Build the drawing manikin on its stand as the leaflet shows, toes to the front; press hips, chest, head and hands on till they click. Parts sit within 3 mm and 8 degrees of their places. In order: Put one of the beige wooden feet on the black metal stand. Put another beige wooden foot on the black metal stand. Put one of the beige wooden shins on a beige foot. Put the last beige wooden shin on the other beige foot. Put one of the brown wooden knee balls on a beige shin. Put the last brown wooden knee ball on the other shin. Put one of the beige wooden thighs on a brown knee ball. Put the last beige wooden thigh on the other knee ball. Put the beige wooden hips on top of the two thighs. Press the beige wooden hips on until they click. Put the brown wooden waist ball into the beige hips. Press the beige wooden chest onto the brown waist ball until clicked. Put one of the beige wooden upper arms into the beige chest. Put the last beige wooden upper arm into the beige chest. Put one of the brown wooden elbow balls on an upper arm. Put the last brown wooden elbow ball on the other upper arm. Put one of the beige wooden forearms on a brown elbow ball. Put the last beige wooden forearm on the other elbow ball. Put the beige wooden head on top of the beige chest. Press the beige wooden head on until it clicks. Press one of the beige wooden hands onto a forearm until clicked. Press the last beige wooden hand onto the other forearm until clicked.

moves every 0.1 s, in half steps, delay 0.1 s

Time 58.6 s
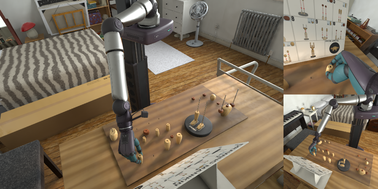C540 R482667341535593492478500402007t515531624i515562625m506544566r491540559l479540553e461560437

R500466503m500500497l500501498
R506446505500492500500
R518436510500480500500m500501498r499501499l500501499
R531438517500468500500
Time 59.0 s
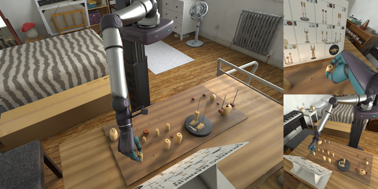C540 R483660342535593493482500402007t515531624i515562625m507544563r490541557l479541551e460554438

R539446522500460500500
R544456523500454500500m500501500r500502499
R548462525500452500500
R549464526500450500500
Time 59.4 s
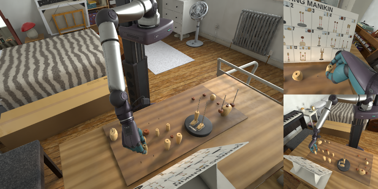C540 R490653345535594502506500400008t516531624i515562625m507545563r490543556l478542551e456551441

R552466526500452500500
R554466527500452500500
R555466528500452500500
R560464530500450500500
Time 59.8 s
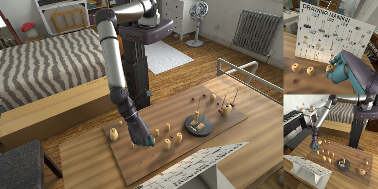C540 R499647350533594512534500406008t516531624i515562625m507545563r490543556l478542551e455551441

R561464531500450497500
R562462532501450499500
R565460535501452499500
R573458536500452500500
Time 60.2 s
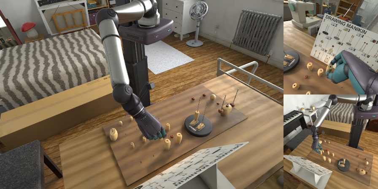C540 R509641355528593521559500419008t516531624i515562625m507545563r490543556l478542551e458550439

R576456539500452500500
R580454543500450500500
R584450544500450500500
R593446549501450499500
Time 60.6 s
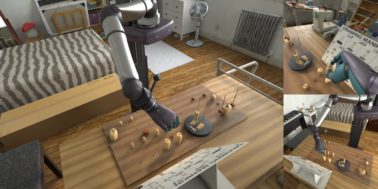C540 R522634362521594528579500439008t516531624i515562625m507545563r490543556l478542551e463547437

R600442553501452499500
R608436557501456499500
R611434560500460500500
R612434561500464500500
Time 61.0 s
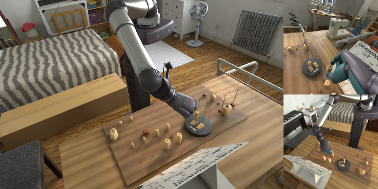C540 R539624371513593533593500462008t516531624i515562625m507545563r490543556l478542551e471541434

R612436561500470500500
R605446557500478500500
R590464552500484500500
R564488539
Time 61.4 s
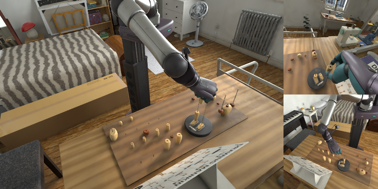C540 R556615380508593535597501476008t516531624i515562625m507545563r490543556l478542551e479534433

R538510524
R516520512
hold
hold
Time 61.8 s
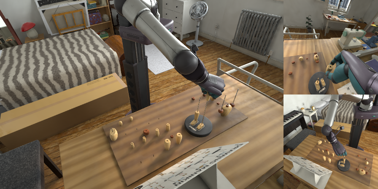C540 R561617383507593535598501478008t516531624i515562625m507545563r490543556l478542551e481534432

hold
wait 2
R499500504
R499504504
R499508504
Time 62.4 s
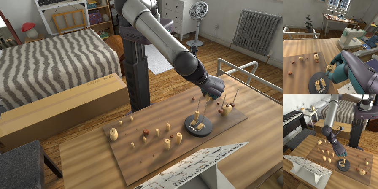C540 R561618383508593535598500478008t516531624i515562625m507545563r490543556l478542551e481535432

R499510501
R499508501
R500508503
R500506503t500509497
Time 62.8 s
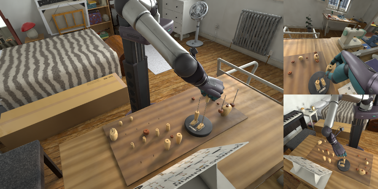C540 R561620383508593535598500478008t516531624i515562625m507545563r490543556l478542551e481536432

R500506503
R500504503
hold
hold
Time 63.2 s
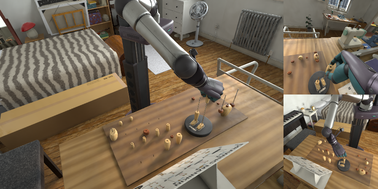C540 R561621383508593535598500478008t515531623i515562625m507545563r490543556l478542551e481536432

hold
R499514504
R499532504
R500556503
R500572503
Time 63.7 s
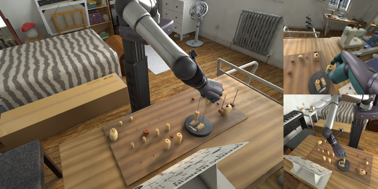C540 R561624383508593535598500478008t515531623i515562625m507545563r490543556l478542551e481539431

R500584503e504562490
R500588503
R500588503
R499588501
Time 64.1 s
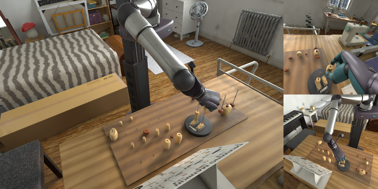C540 R561638383508593535598500478008t515531623i515562625m507545563r490543556l478542551e482550429

R500588503
R500584503
R500572503
R500556503
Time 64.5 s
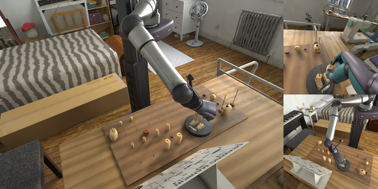C540 R561653383508593535598500478008t515531623i515562625m507545563r490543556l478542551e485560428

R499532501
hold
R499504501
hold
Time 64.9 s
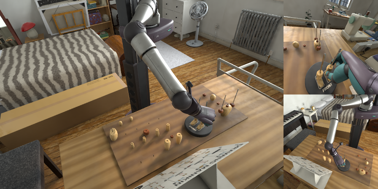C540 R561658383508593535598500478008t515531623i515562625m507545563r490543556l478542551e486563428

hold
R500498503
Rt500505499i501495499
R500498503t501500500i500499500
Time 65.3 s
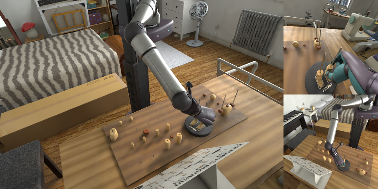C540 R561659383508593535598500478008t515531623i515562625m507545563r490543556l478542551e486564428

R500500503t500498500i500502500
Rt500496500i500504500
R495494493t500496500i500504500
R489480474t500497500i500504500m500499502r500499501l500499501
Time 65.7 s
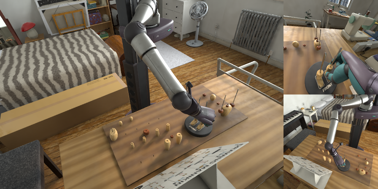C540 R561659383507593535598500478014t515527624i515566625m507545563r490543556l478542551e486564428

R466470472499506499500t500497500i500503500m500499505r500499502l500498504
R432466489499516499500t500498501i500503500m500500506r500498506l500499503
R401468523497526500500t500498501m500500506r500499504l501499505
R385472555496534502500m500500502r500497504
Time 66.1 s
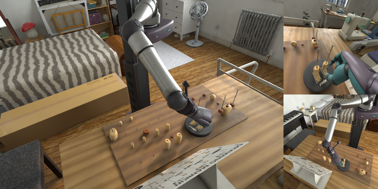C540 R552654380510594533596500471018t515524624i515570625m507545569r490541561l478540555e478559430

R402482587496538502500m500500502r500498503l501499504
R436492612496542502500m500500502r500499503l500500502
R479504630496544502500l500500502
R517514637496542504500m500500502r500501501
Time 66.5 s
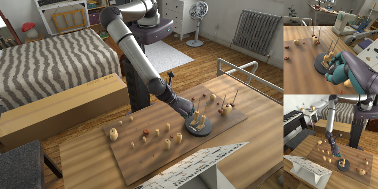C540 R539652396517595527586500449019t515523624i515570625m507544572r490539564l479539559e459546439

R544520637497540503500r500501501
R560522630497536503500m500500502r500501501
R567524626497534503500r500500501
R570528623497534503500m500499501r500500501
